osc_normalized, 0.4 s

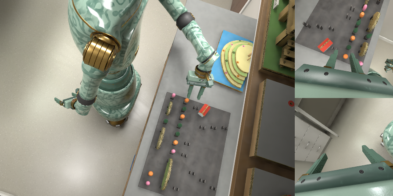R -215 -260 489, -81 25 -53, 53 71 -47, 110. L 493 -158 954, 11 -50 -86, -98 -22 0, 38. Base. Camera 307 -632 1945, -1 36 -93, 94 33 11

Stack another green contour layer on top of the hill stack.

[0.001, 0.002, 0.000, 0.000, 0.000, 0.000, -1.00, -0.003, -0.003, 0.002, 0.000, 0.000, 0.000, 0.32, 0.061, -0.253, -0.048]
